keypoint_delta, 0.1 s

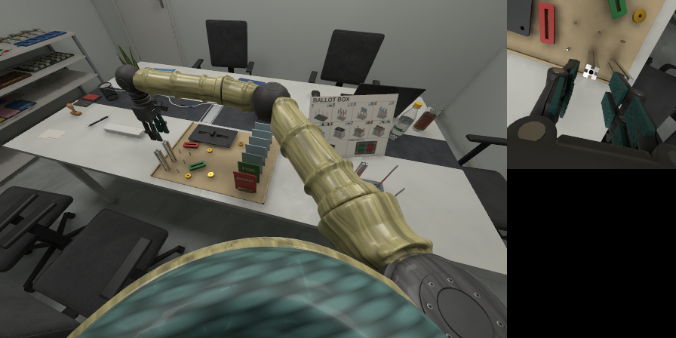R -410 517 619, 1 100 0, -23 0 -97, 42. Base. Head -15 51. Camera 709, 0 78 63, 100 0 0

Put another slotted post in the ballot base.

R500511499500500500497500501 B500500500 E500500
